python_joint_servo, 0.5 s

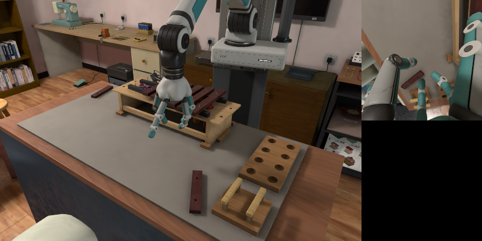R joints 8 42 83 0 55 -105, 671 -85 160, -1 0 -100, -13 99 0, 45, tips 0 -30 147, 113 -36 129, 18 25 147, -18 25 147, -112 -36 129. Torso joints 711. Base. Camera 1327 190 571, -81 -31 -50, -36 93 0
arm.servo_j([0.137, 0.731, 1.456, -0.005, 0.960, -1.835])
arm.gripper.move(0.045)
arm.move_thumb(0.000, -0.030, 0.147)
arm.move_index(0.113, -0.036, 0.129)
arm.move_middle(0.018, 0.025, 0.147)
arm.move_ring(-0.018, 0.025, 0.147)
arm.move_little(-0.112, -0.036, 0.129)
torso.move(0.711)
base.move(0.000, 0.000, 0.000)

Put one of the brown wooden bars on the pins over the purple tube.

arm.servo_j([0.007, 1.037, 1.049, -0.002, 1.054, -1.808])
arm.move_index(0.112, -0.036, 0.130)
arm.move_little(-0.112, -0.037, 0.130)
